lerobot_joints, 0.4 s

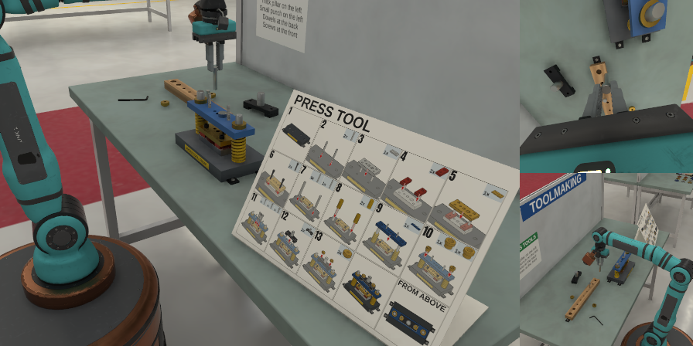R joints 32 -12 103 0 89 -99, 459 -250 1047, 0 0 -100, -92 39 0, 17. Base. Camera -567 -1053 1418, 74 47 -48, 54 -84 3
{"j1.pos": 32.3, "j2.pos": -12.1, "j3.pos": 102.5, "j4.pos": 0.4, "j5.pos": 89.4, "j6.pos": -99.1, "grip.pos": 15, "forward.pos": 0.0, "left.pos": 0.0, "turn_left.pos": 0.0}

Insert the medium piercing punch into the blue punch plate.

{"j1.pos": 49.3, "j2.pos": -13.6, "j3.pos": 98.0, "j4.pos": -0.1, "j5.pos": 95.5, "j6.pos": -116.0, "grip.pos": 8, "forward.pos": 0.1, "left.pos": 0.1, "turn_left.pos": 0.0}
